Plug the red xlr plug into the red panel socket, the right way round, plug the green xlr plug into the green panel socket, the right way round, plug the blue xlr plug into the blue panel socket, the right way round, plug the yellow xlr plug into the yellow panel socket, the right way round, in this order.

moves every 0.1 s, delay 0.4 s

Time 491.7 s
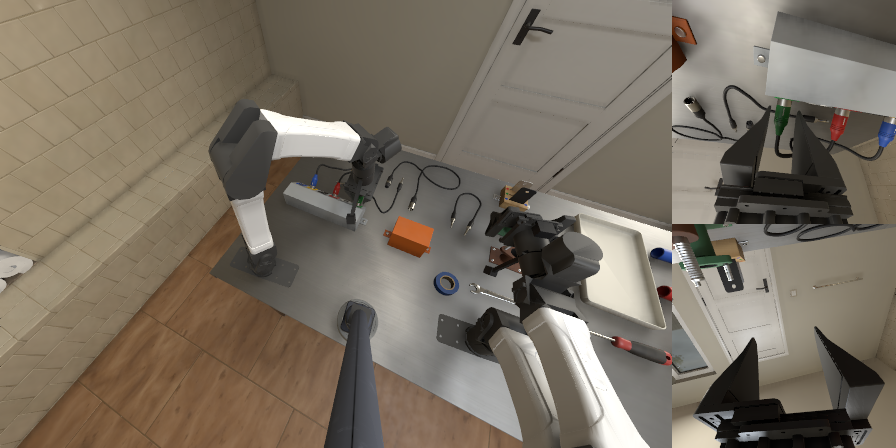C559 R613627332528516595404503528075 L520640356520590539409501542033

L448498526500501500500
L449497524
L452498521500501500500
L458500519499501500500
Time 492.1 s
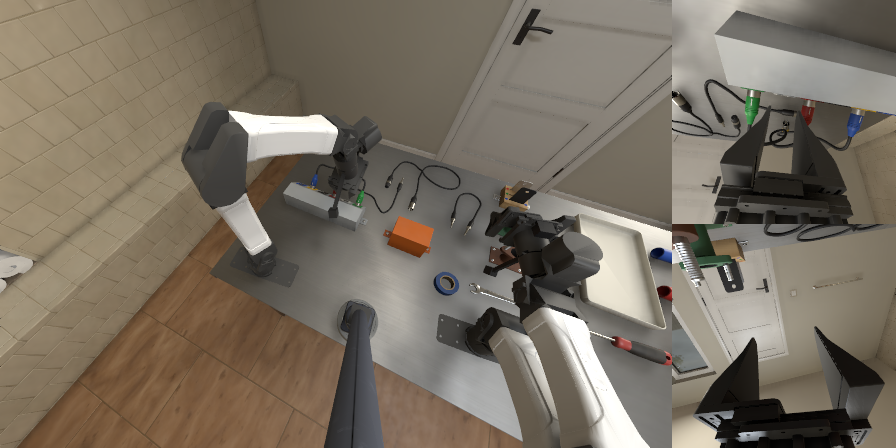C559 R613627332528516595404503528075 L504638363519590539410501543033

L470507519499501501500
L484514518
L495518516499500500500
L502518513
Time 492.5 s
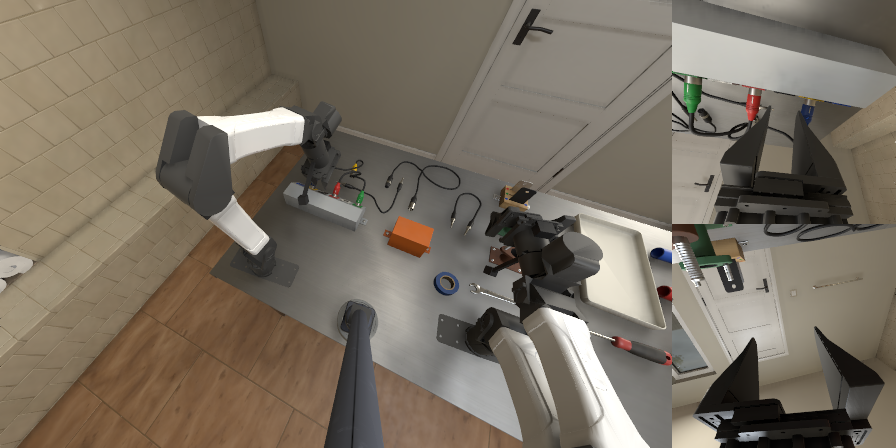C559 R613627332528516595404503528075 L483638373519590538410500544033

L504516511
L504514509
L502509505
L501505501
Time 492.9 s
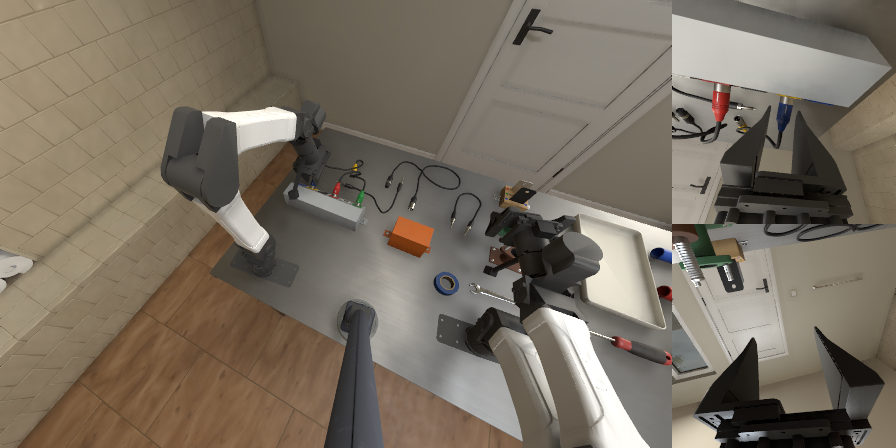C559 R613627332528516595404503528075 L482643378519591538410500545033

hold
hold
L499502500499500500467
hold
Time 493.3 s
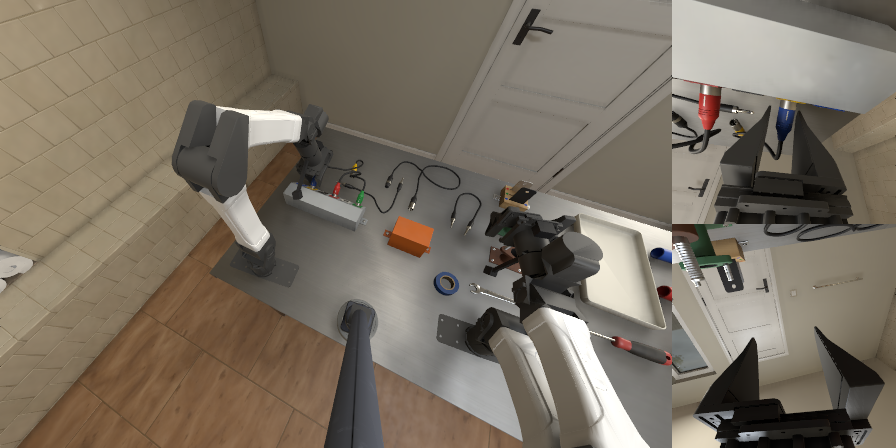C559 R613627332528516595404503528075 L483647381519591538410500545033

hold
L501501499
L501501499
hold
hold
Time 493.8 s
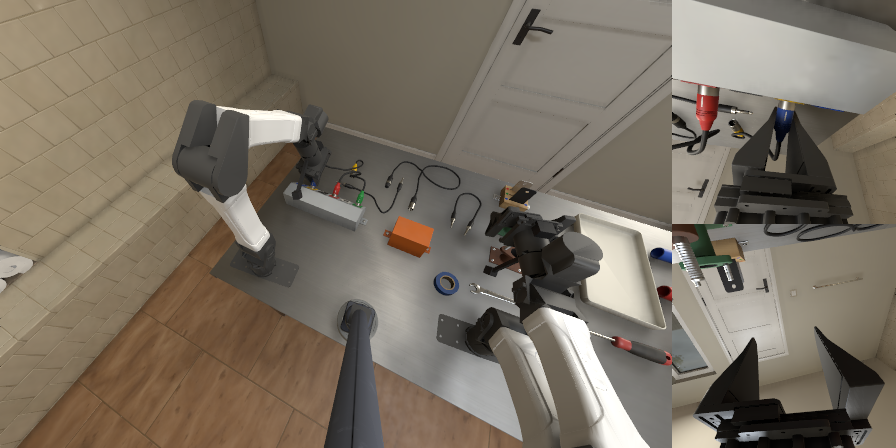C559 R613627332528516595404503528075 L482647381519591538410500544018

L514476528513500493500
L527450555526500486500
L537422576538500480500
L544400590547500476500
L540413581540500479500
L528447553525501487500
L497509487492501504500
L478546451473500513500
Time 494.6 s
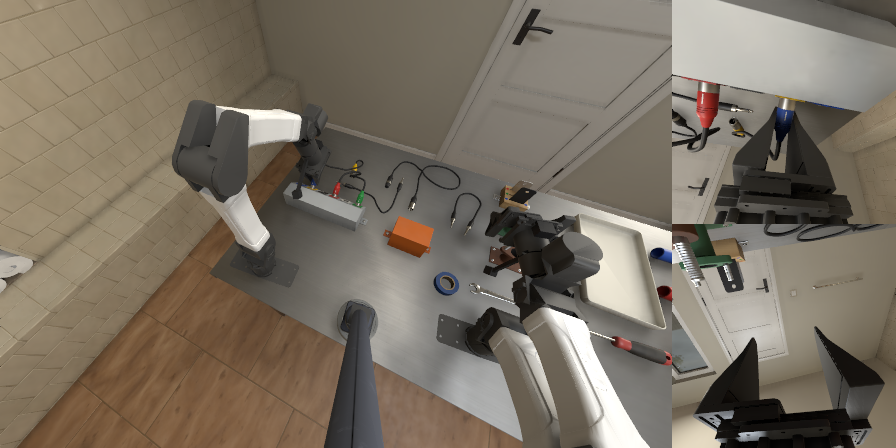C559 R613627332528516595404503528075 L484642385522587543410501544018

L482538461477500511500
L493517485489500505500
L501501501
hold
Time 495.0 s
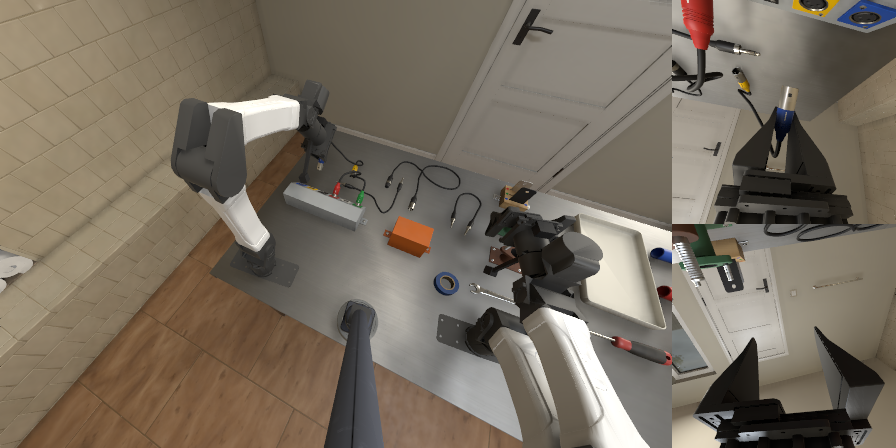C559 R613627332528516595404503528075 L486640387522588542411501545018

hold
L495498506
L489497510501500500500
L482495513
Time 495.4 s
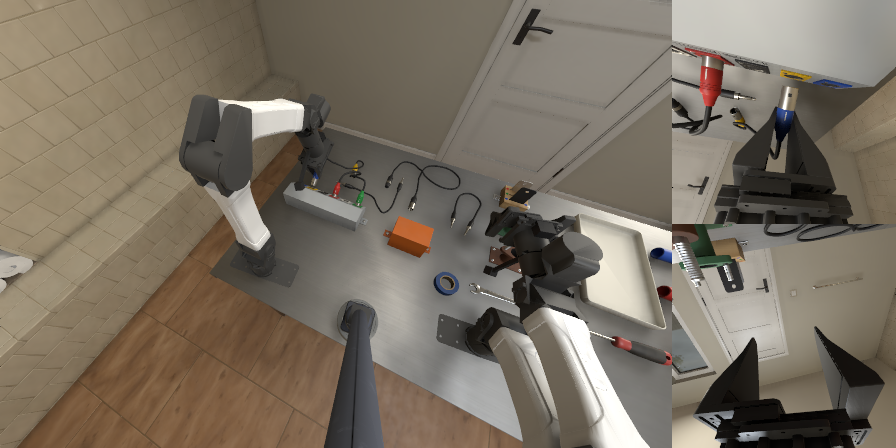C559 R613627332528516595404503528075 L485642385520591537410501545018

L477496513501500501500
L480499508
L487503501
L494504498
hold
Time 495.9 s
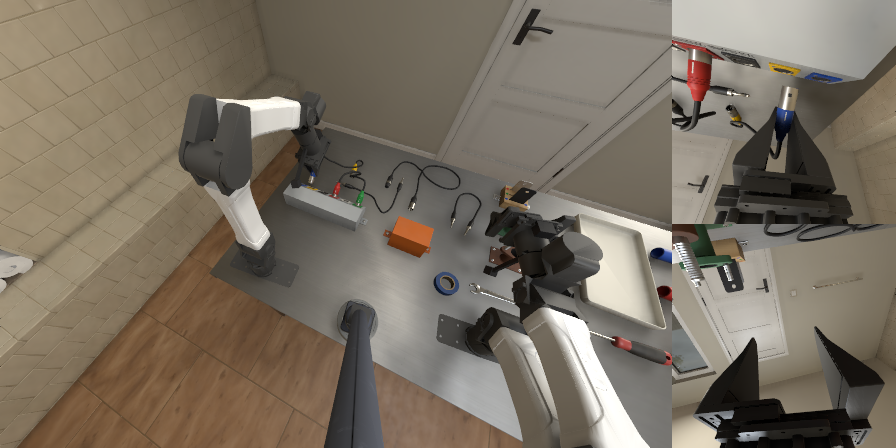C559 R613627332528516595404503528075 L478641389519590538410500545018

hold
hold
hold
hold
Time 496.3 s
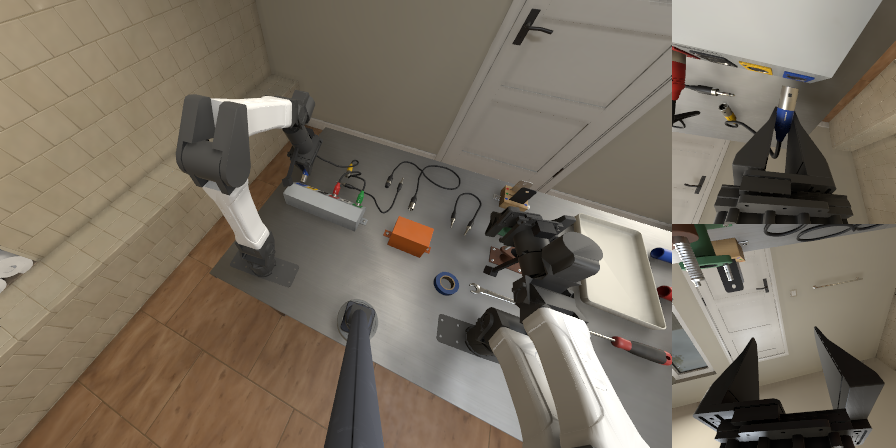C559 R613627332528516595404503528075 L475643389518591537410500545018

hold
L497499501502499500500
L494500502503499500500
L495500501
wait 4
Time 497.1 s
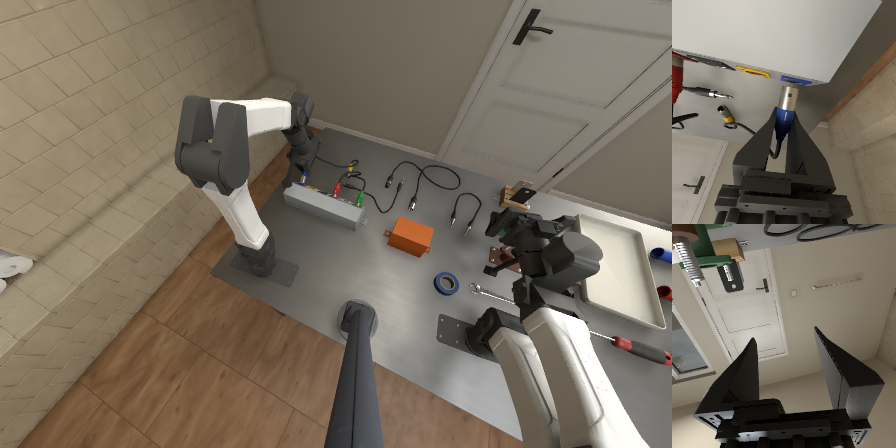C559 R613627332528516595404503528075 L473643389518590539410499544018

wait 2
L499499501502498500500
L499500501
L498500500502498500500
L498500500
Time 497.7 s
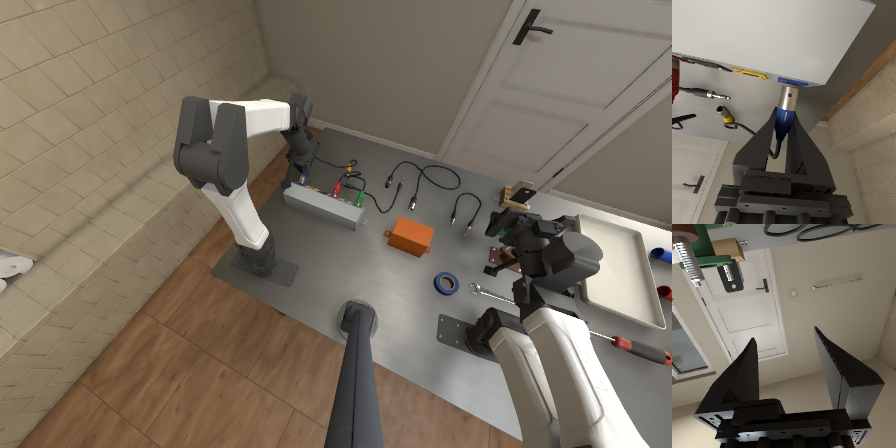C559 R613627332528516595404503528075 L473643389518590539410499544018

L497502499500500500500
L497505496499500501500
L496509491496500502500
L494513485492499503500
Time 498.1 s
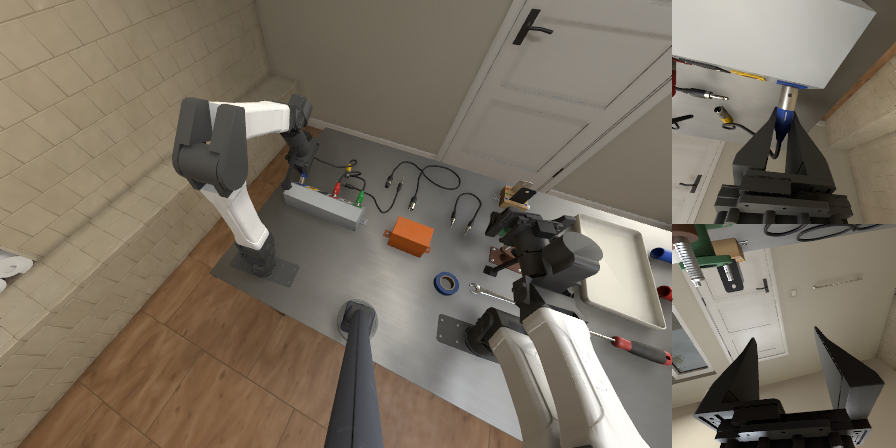C559 R613627332528516595404503528075 L473644388517590540409498542018

L490516477489499504500
L488519470486500506500
L488520468
L486520468
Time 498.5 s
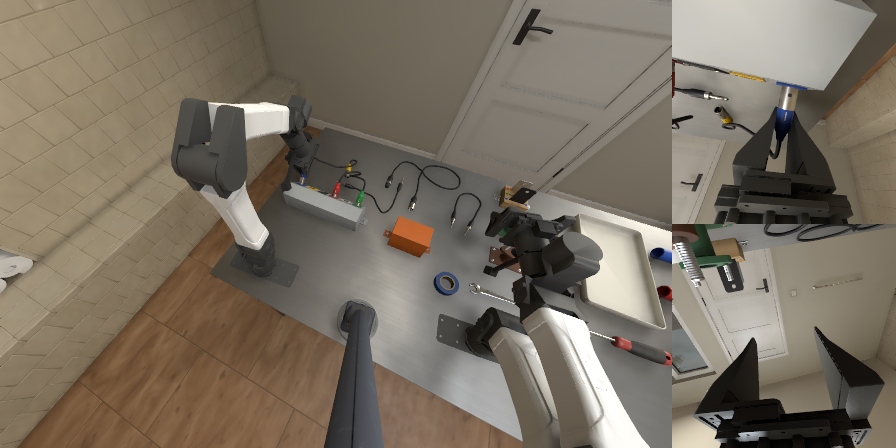C559 R613627332528516595404503528075 L473644388517590540409498542018

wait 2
L494511480491501504500
L500503492496502502500
L498502494496502501500
L496502494495502500500
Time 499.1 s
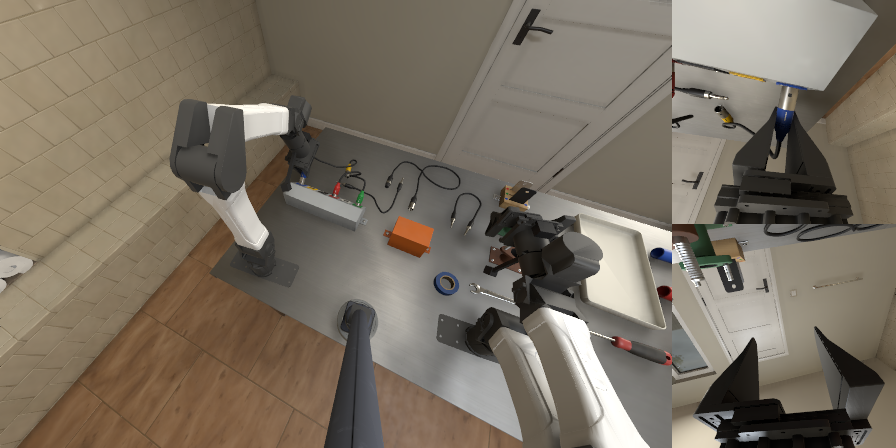C559 R613627332528516595404503528075 L473644388518589542410498543018

L497503491495502500500
L497504490495501500500
L497506487495499502500
L496507485495497504500
L494509483495496506500
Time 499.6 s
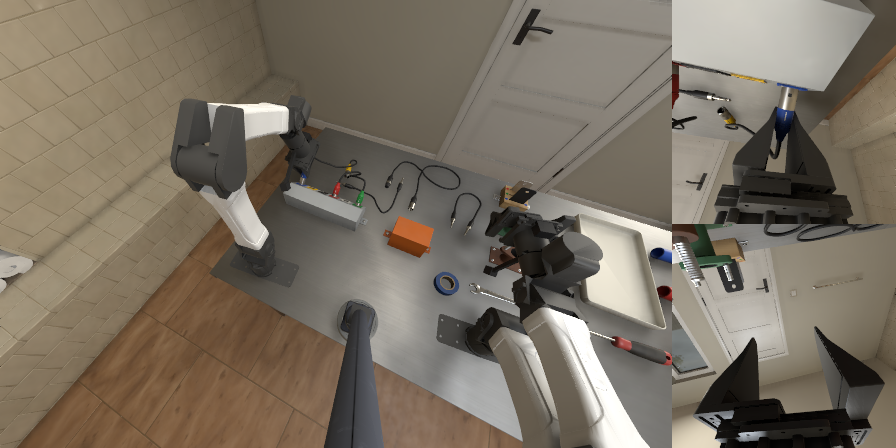C559 R613627332528516595404503528075 L473644388520590540411500545018

L493509482494496506500
L490513477490498505500
L487517471486499504500
L488518470486501504500
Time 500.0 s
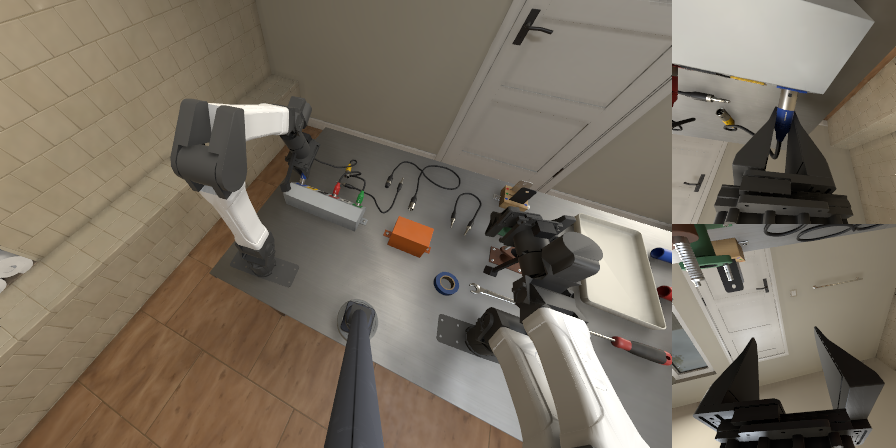C559 R613627332528516595404503528075 L473645387516590541409496542018

L488517471486501504500
L488517471486501504500
hold
L488516471
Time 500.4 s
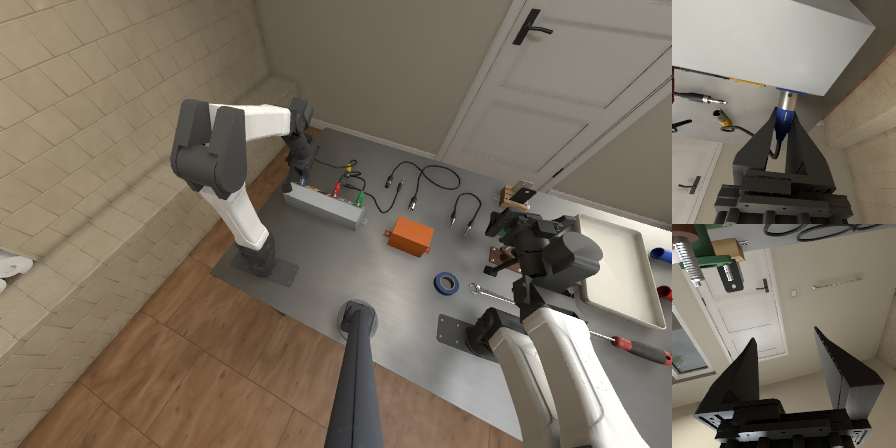C559 R613627332528516595404503528075 L472645387516590540409497542018

hold
L487518469
L481524456481499508500
L474532440473499511500
L465538418464499515500
L456544393454499519500
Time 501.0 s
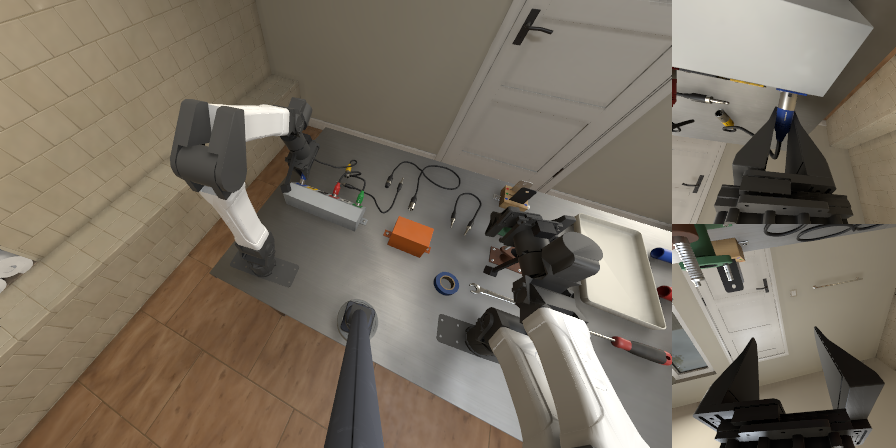C559 R613627332528516595404503528075 L472645387517590540410498543018

L449545373445499522500
L444541361440499524500
L444540358438499525500
L447539366441499523500
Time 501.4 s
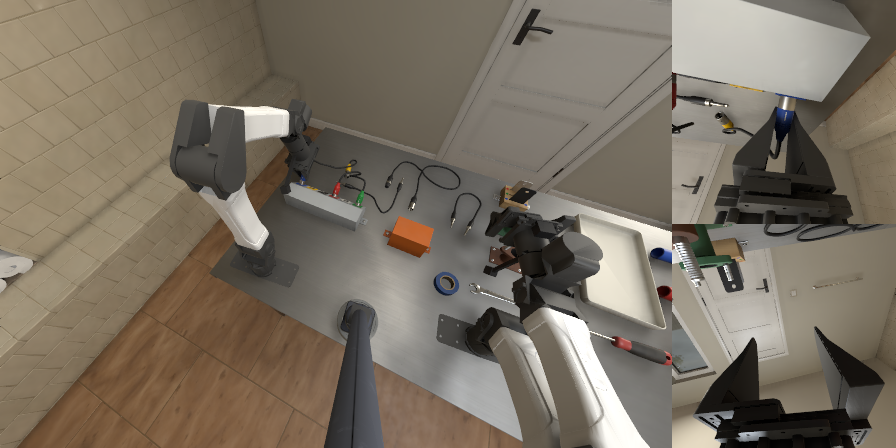C559 R613627332528516595404503528075 L471648384515592537410497543018

L462535405457499517500
L479526450476500509500
L495507489494500502500
L507489518508500497500
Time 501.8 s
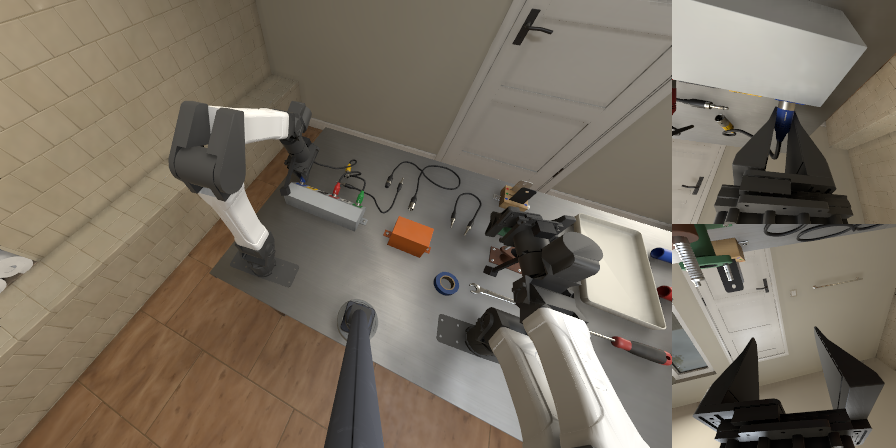C559 R613627332528516595404503528075 L471648384515591538410497543018

L510482527512500495500
L509481529513500495500
L505489517508500498500
L500497506503500500500
L498498505502500500500
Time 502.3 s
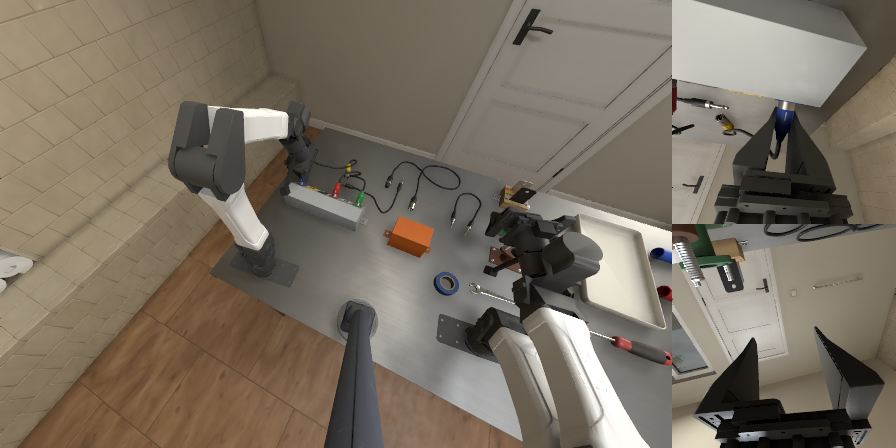C559 R613627332528516595404503528075 L472647386518590540410499543018

L500498504
hold
hold
L499499504502500500515
L500499504501500500500
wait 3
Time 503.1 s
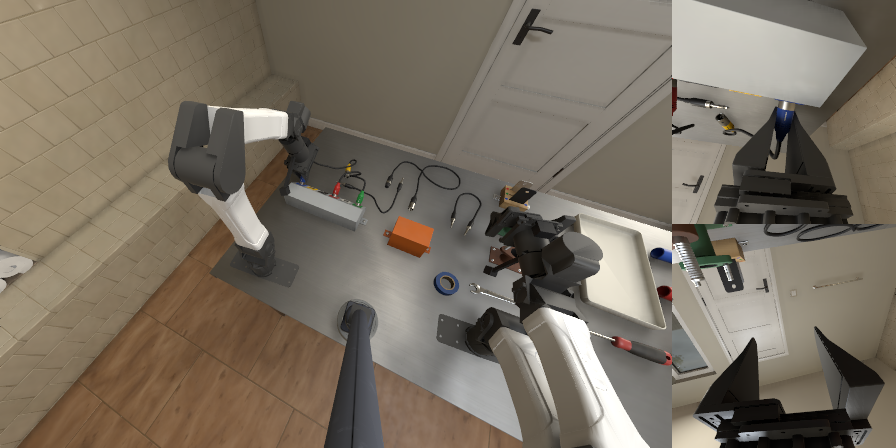C559 R613627332528516595404503528075 L472647386518590540410499543025

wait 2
L497494499
L495487495501500500500
L494479490
L496474490500499500500
L503476499498499500500
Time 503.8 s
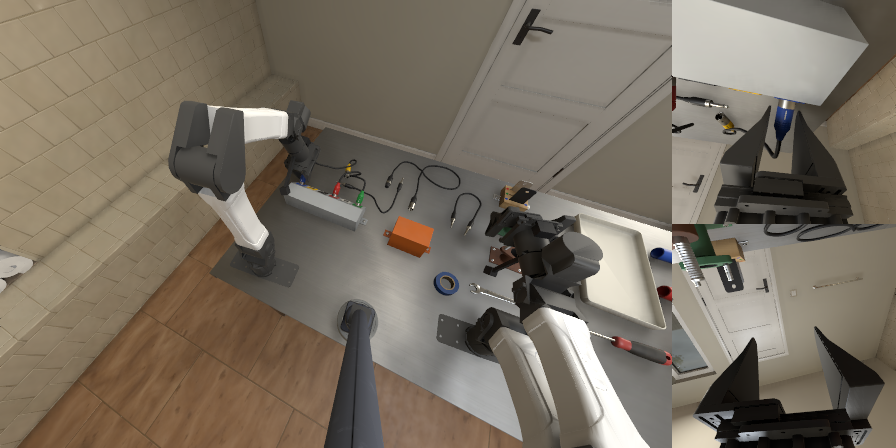C559 R613627332528516595404503528075 L472646386518590540410499543033

L512480511496498499500
L521480523494497499500
L527480529492496499519
L533484531491496499500
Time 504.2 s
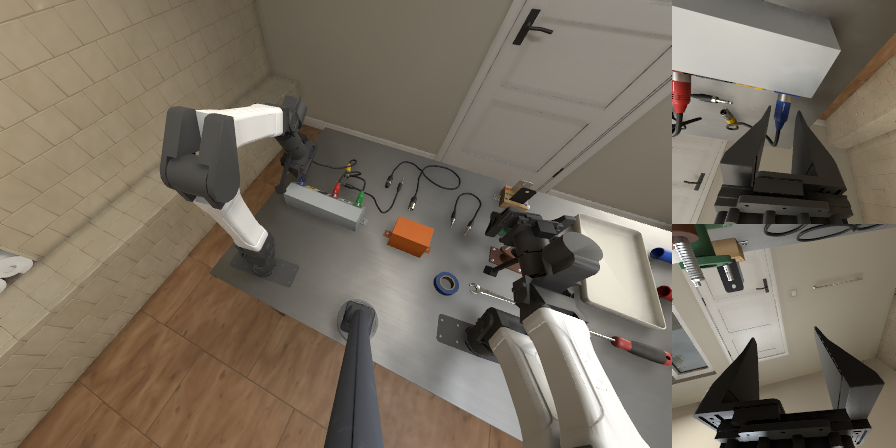C559 R613627332528516595404503528075 L470639383517590540410499543033

L536490527490495499500
L541500523490496499500
L544509520490496500500
L547516516490497500500
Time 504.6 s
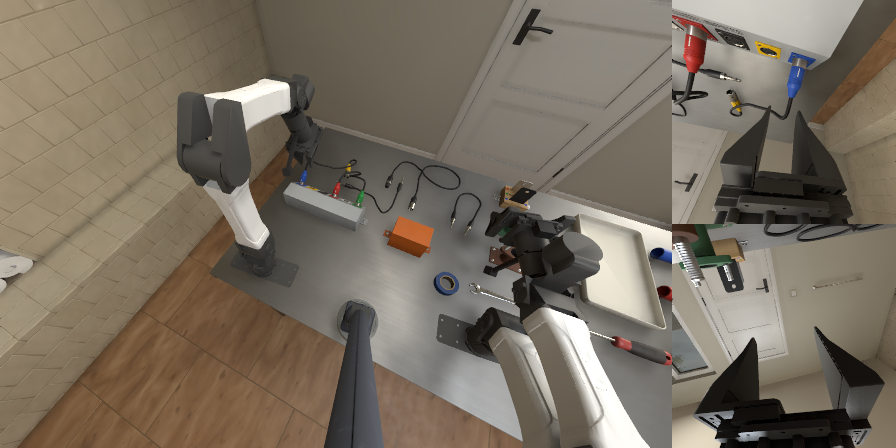C559 R613627332528516595404503528075 L479631393517593533408503539050

L547519512491497500500
L542519508492497500500
L535519507492497500500
L528522504492498501500
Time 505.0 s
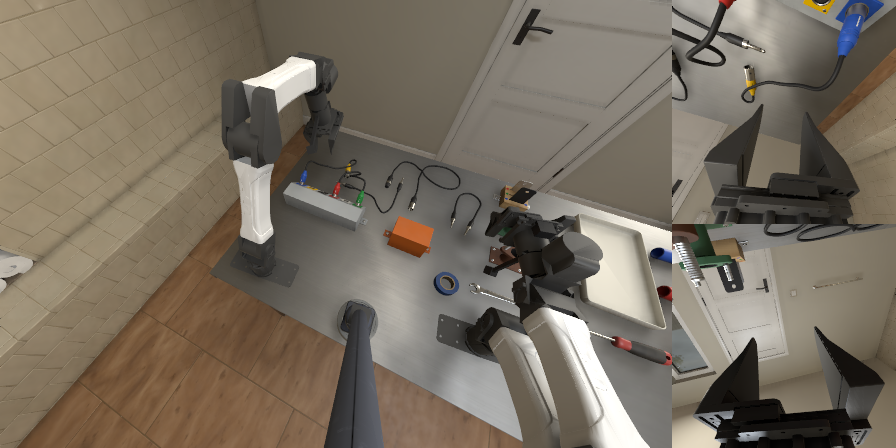C559 R613627332528516595404503528075 L496631403517596524406509532052

L522527502492499502500
L512526499493499503500
L505520497494500503500
L501511496
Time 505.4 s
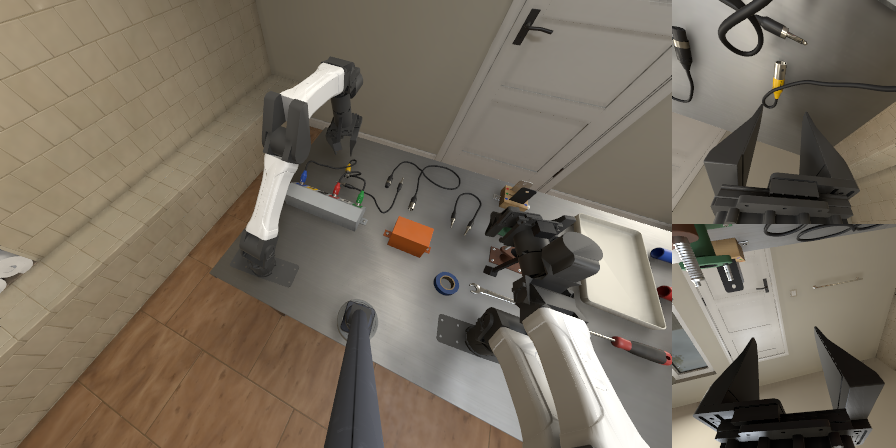C559 R613627332528516595404503528075 L513638408518597516405513527052

hold
hold
hold
hold
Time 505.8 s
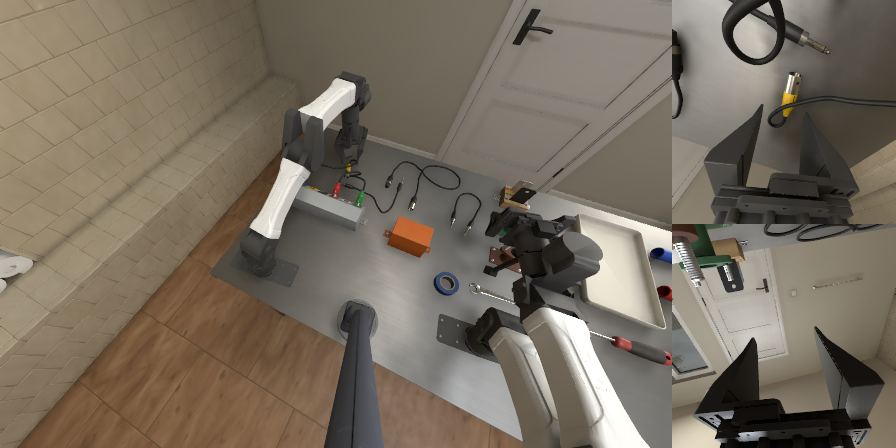C559 R613627332528516595404503528075 L517645408516598511404513526052

L501499500500500500500
hold
hold
L502496505501500497500
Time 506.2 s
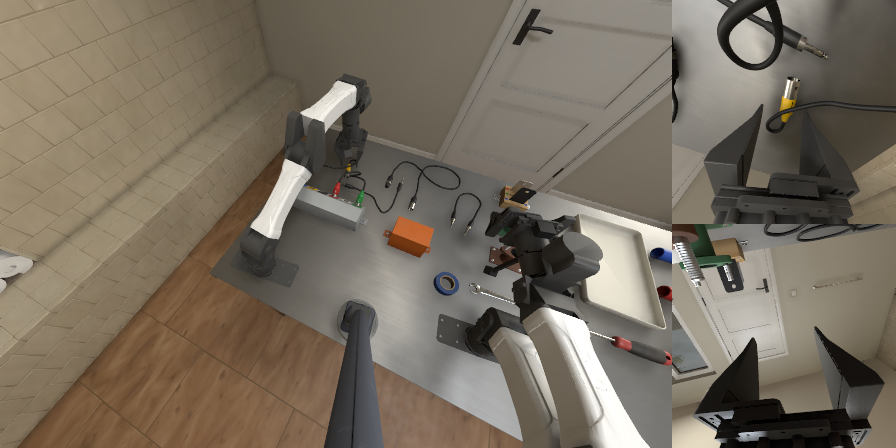C559 R613627332528516595404503528075 L516646407515599509404512526052

L500496506499499496500
L501497505497500494500
L501500503496500493500
L498509496492500496500
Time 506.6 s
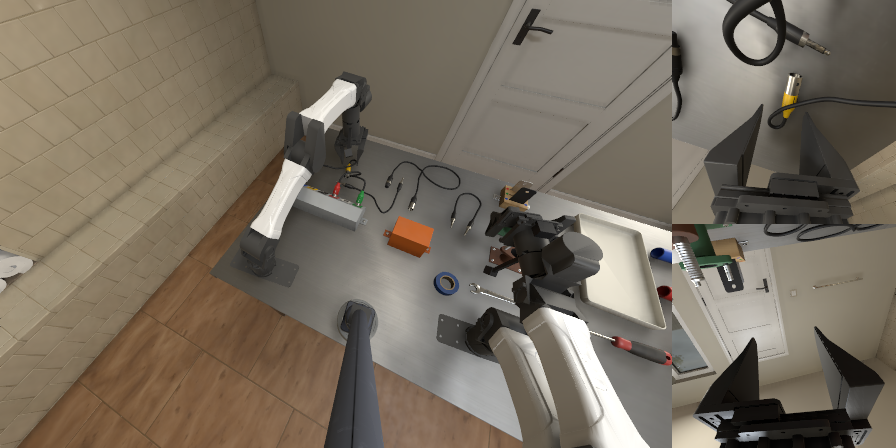C559 R613627332528516595404503528075 L515648407514599507404512525052

L499513493492500498500
L501516489491501501500
L502513487492502502500
L497509487
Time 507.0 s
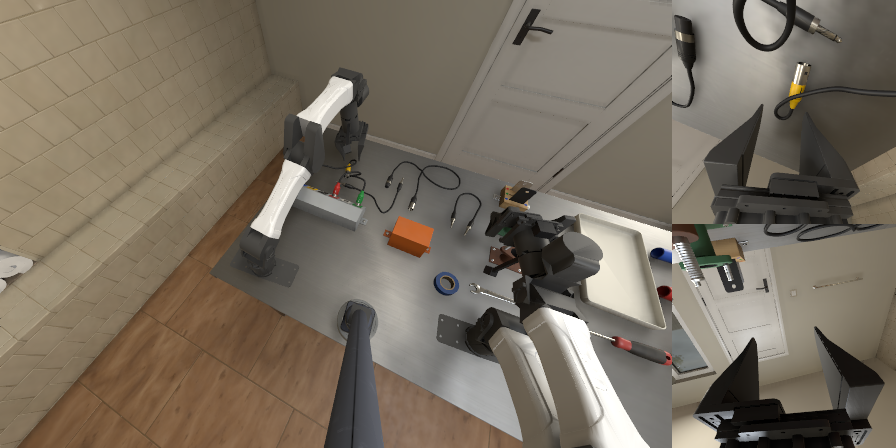C559 R613627332528516595404503528075 L516647409523597505405521525052

L492506482
hold
L494499486494501503500
hold
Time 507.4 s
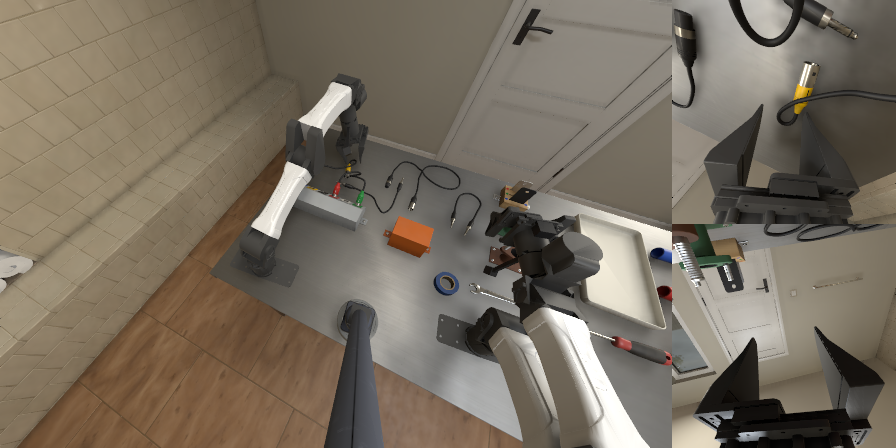C559 R613627332528516595404503528075 L520651410526596503407525526052

hold
hold
hold
L493499493497500503500
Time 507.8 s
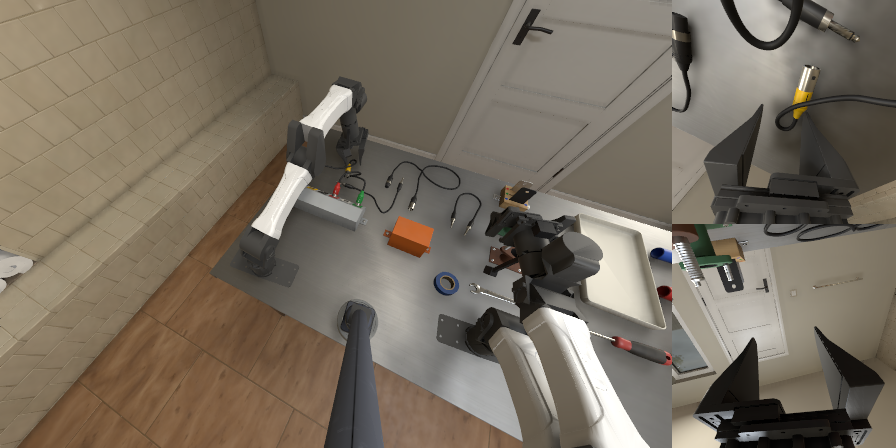C559 R613627332528516595404503528075 L519653409525597501406524526052

L493500499500500503500
L496502494499500504500
L497502489498500505500
L497503488498500506500
L498502489498500506500
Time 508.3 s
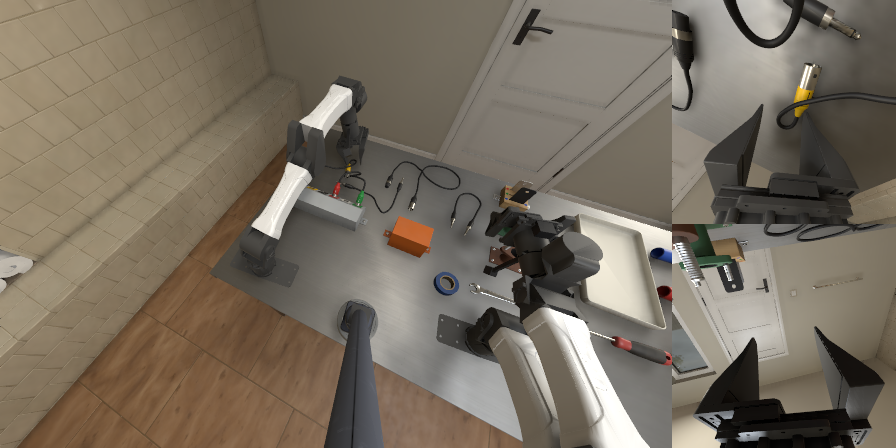C559 R613627332528516595404503528075 L518653410525597502406524525052

L499502491499500505500
L498502492498499504500
L497502493
L497500495498500502500
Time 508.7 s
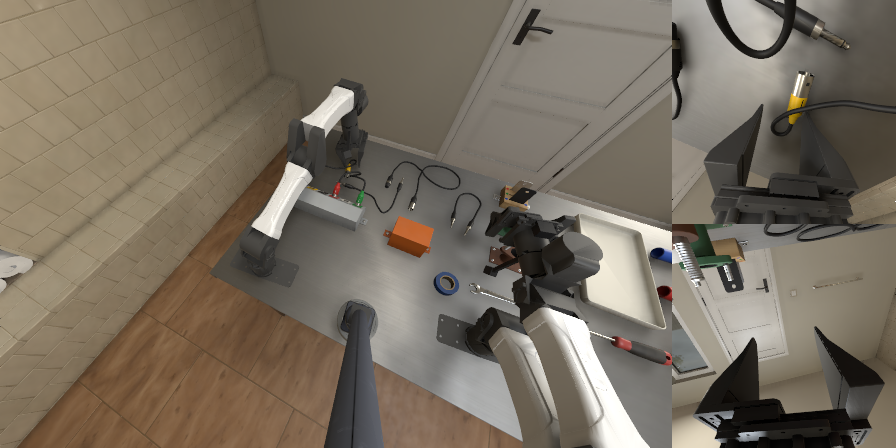C559 R613627332528516595404503528075 L517655407518598499405517525052

L498500495
hold
hold
L492501497498500502491
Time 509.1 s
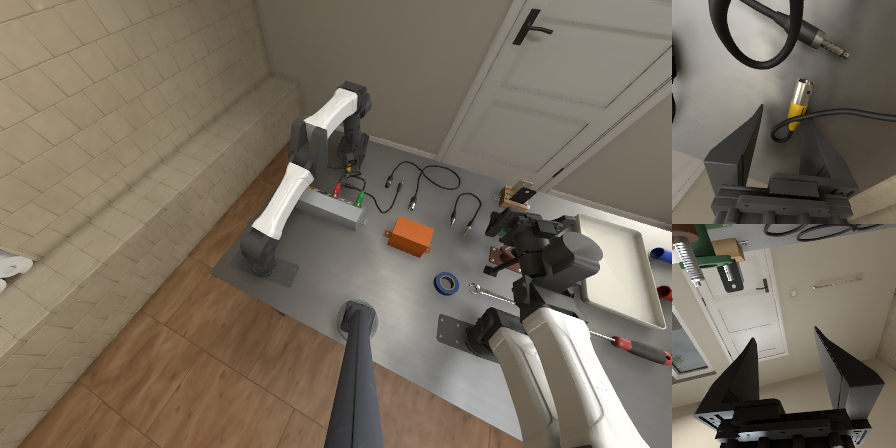C559 R613627332528516595404503528075 L518656405515599499404514525052

L488503497498500502482
L488503495
L490500497499500501493
L494497500
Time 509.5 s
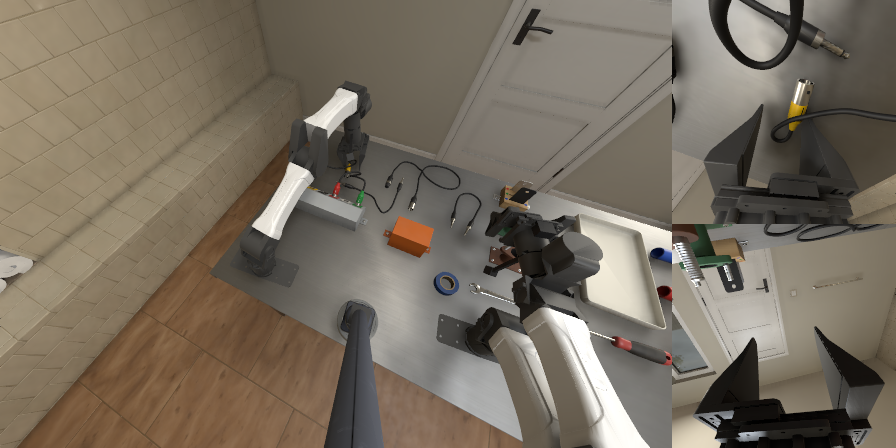C559 R613627332528516595404503528075 L516657406514599499404514524039

L497499501501499500473
hold
hold
L497502499499500501500
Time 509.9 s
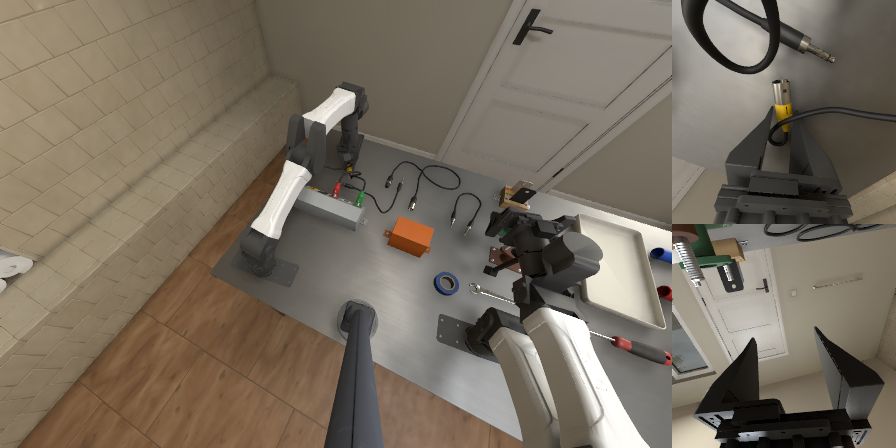C559 R613627332528516595404503528075 L513657404513599497404513524027

hold
hold
hold
L498492501500500500500
L497483503502500500500
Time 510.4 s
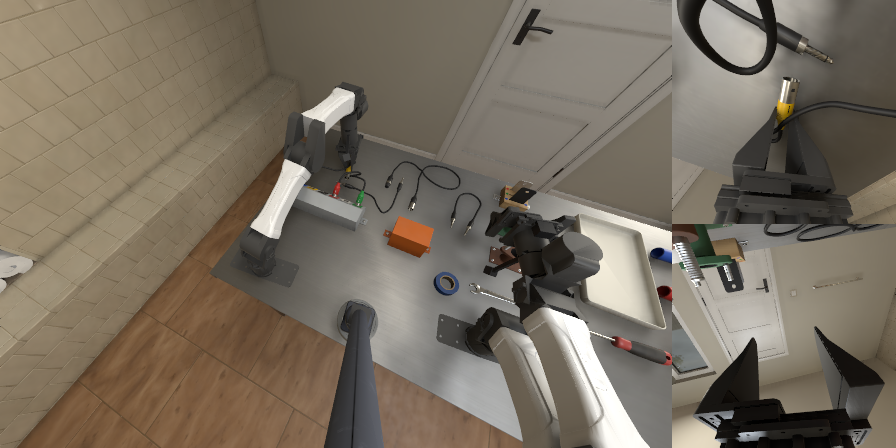C559 R613627332528516595404503528075 L513657404513599498404513524018

L493475503504500501500
L488471502507500502500
L481464502511499503500
L475459503516499504500
L471456504519499504500
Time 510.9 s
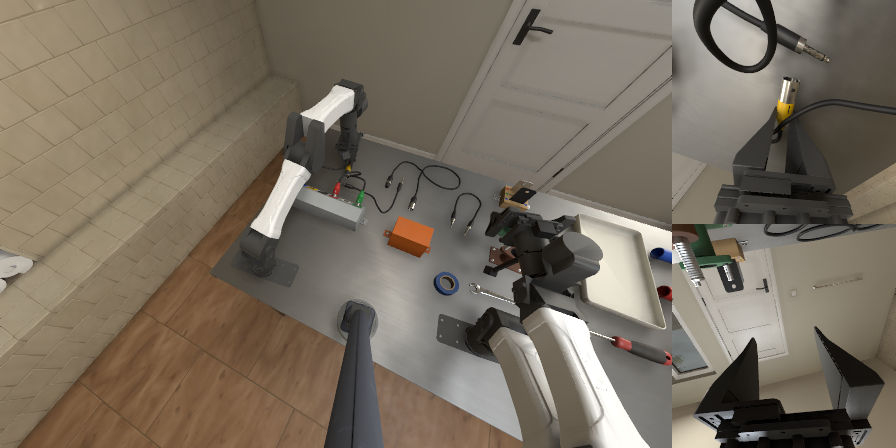C559 R613627332528516595404503528075 L513652405513599501404513524018

L471458502520500504500
L474466496520500504500
L477475490519501505500
L477484486519500505500
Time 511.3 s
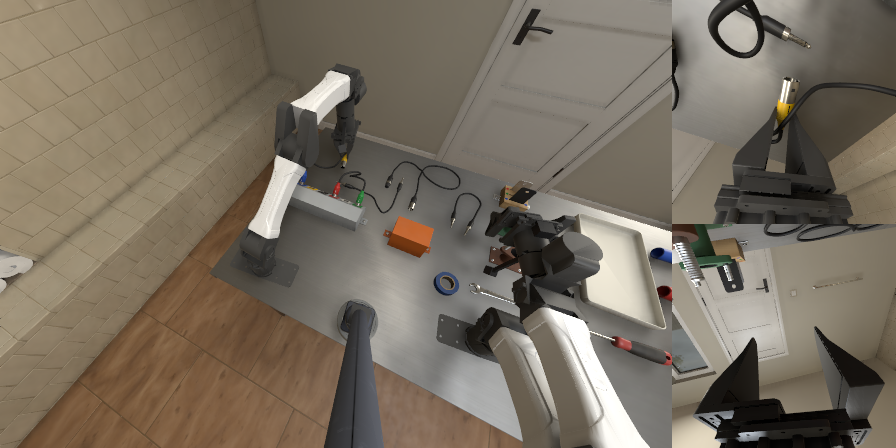C559 R613627332528516595404503528075 L506641406509598515403505525018

L480491483519500504500
L482500477518499504500
L484507474518499504500
L485511472517499504500
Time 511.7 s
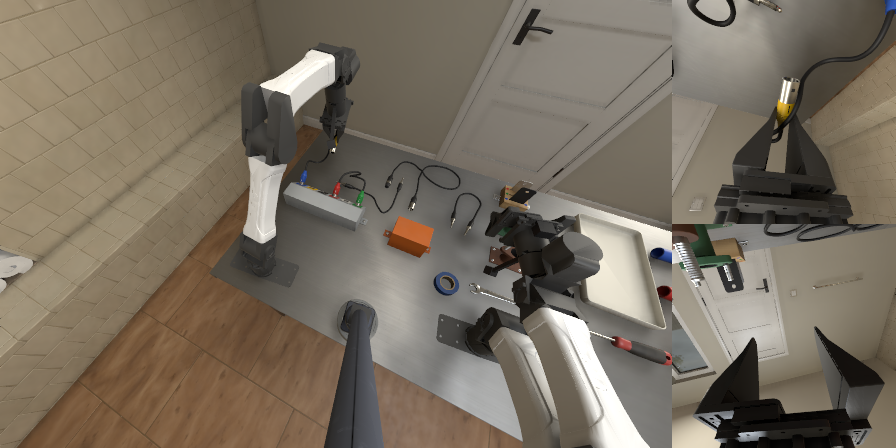C559 R613627332528516595404503528075 L496628404503590543403492525018

L486512472516499504500
L487514475514499504500
L488516478511499503500
L491515485
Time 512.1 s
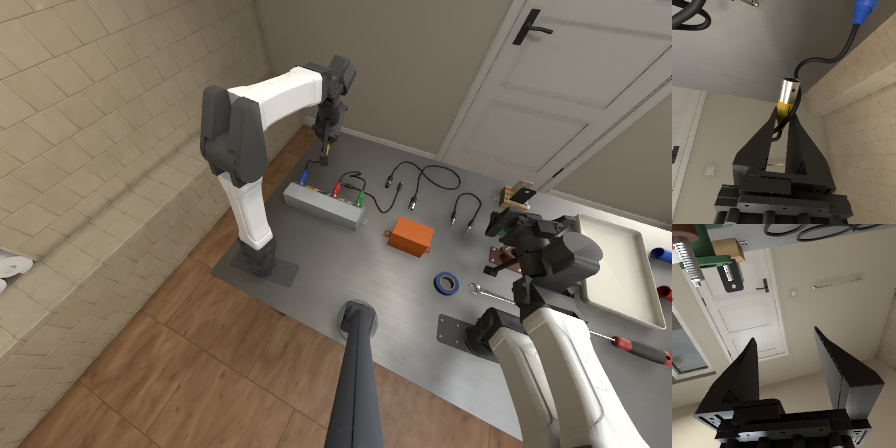C559 R613627332528516595404503528075 L490629394499577563404482521018

L493513489503500501500
L495508494
hold
hold
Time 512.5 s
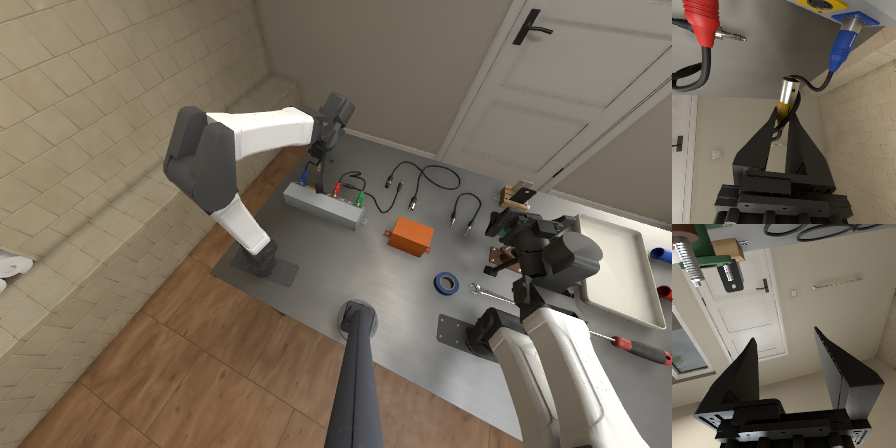C559 R613627332528516595404503528075 L487634386497568573404477517018

hold
hold
hold
hold
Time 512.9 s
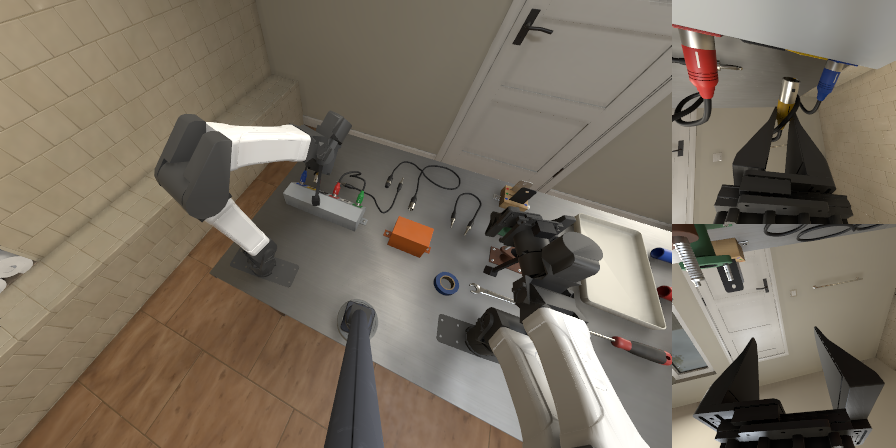C559 R613627332528516595404503528075 L486636384498567575404477517018

hold
L495502499
L493503499
L493503499
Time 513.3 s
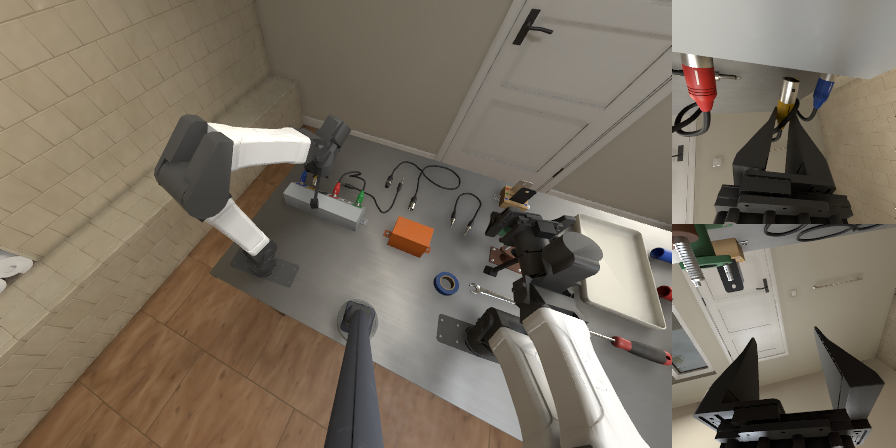C559 R613627332528516595404503528075 L486637384497567574404477517018

L494502500
L496500500500499500500
hold
hold
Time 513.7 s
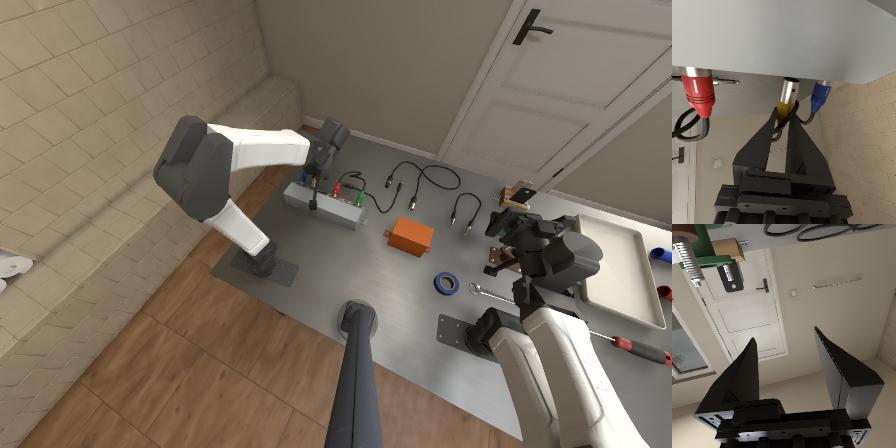C559 R613627332528516595404503528075 L484638383497567574404476517018

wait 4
L499499501501499500500
L499499501501499499500
L498500501
L498501499
L497503497500502501500
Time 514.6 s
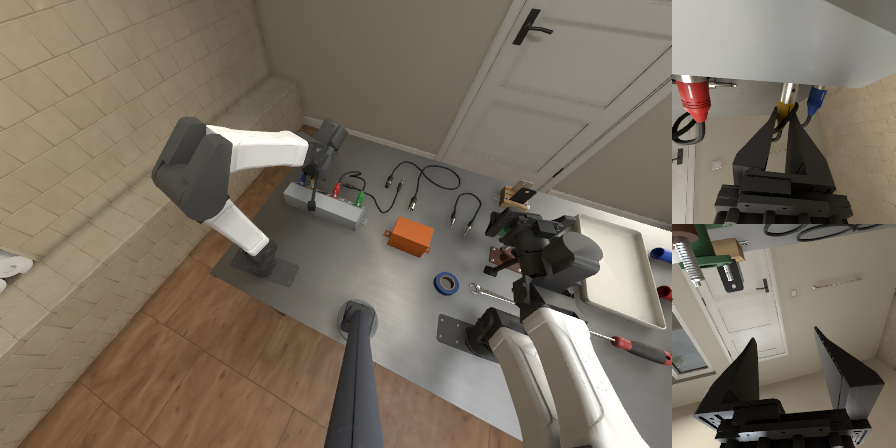C559 R613627332528516595404503528075 L484639383497567574404476517018

L496505496500504501500
L494509493497502503500
L490514490493498505500
L485518486489493508500
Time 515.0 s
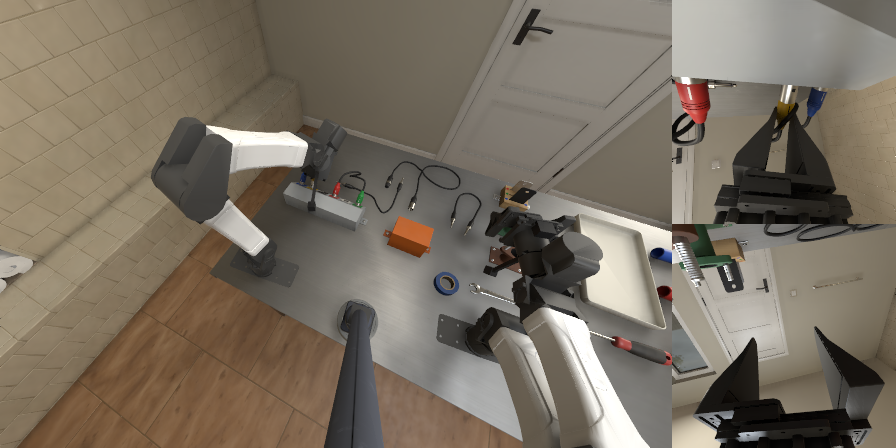C559 R613627332528516595404503528075 L484639383498567574405477518018

L481523480486491510500
L480523478487496510500
L479522477489502509500
L480522476
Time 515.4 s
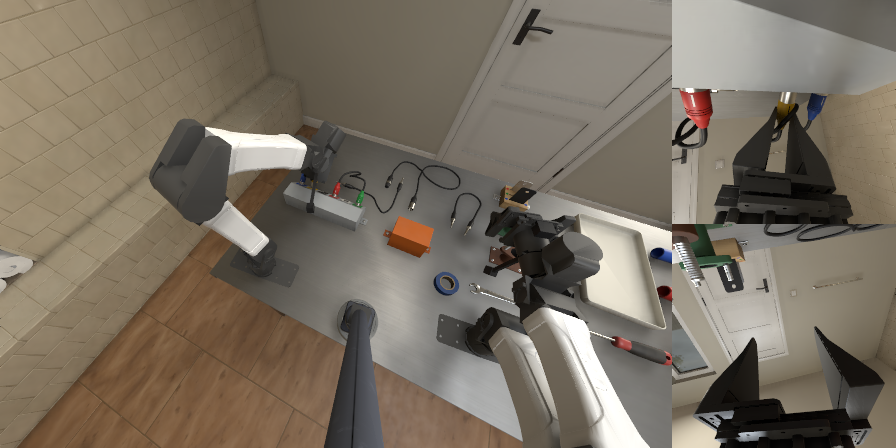C559 R613627332528516595404503528075 L484640382496569572404477517018

hold
hold
L480533464483504511500
L477544449477506512500
